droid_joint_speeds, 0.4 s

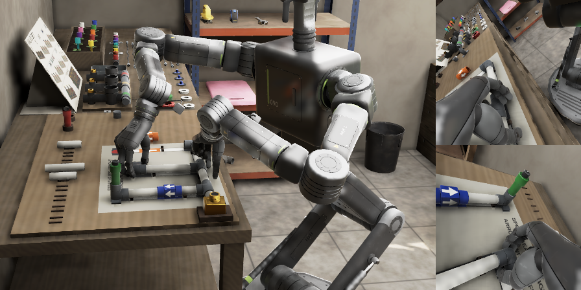R joints 105 37 -105 107 64 -58 61, 527 -91 888, -4 0 -100, 95 32 -4, 35, tips 14 21 124, 24 71 126, 6 72 126, -10 42 59, -22 41 53. L joints 74 33 -65 111 102 -80 -42, 357 31 897, 0 0 -100, 43 90 0, 52, tips 14 -13 124, 24 -81 126, 6 -80 125, -10 -40 66, -22 -39 59. Torso joints 228. Base. Camera 1195 1227 1571, -54 -75 -38, -82 57 2

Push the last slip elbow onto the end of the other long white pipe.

[0.00, 0.00, 0.00, 0.00, 0.00, 0.00, 0.00, 0.49, 0.001, -0.007, 0.000, 0.000, 0.009, 0.000, 0.000, 0.008, 0.000, 0.000, -0.001, 0.007, 0.002, -0.005, 0.012, 0.00, 0.00, 0.00, 0.00, 0.00, 0.00, 0.00, 0.46, 0.000, 0.000, 0.000, 0.000, 0.000, 0.000, 0.000, 0.000, 0.000, 0.000, 0.000, 0.000, 0.000, 0.000, 0.000, 0.000, 0.000, 0.000, 0.000]
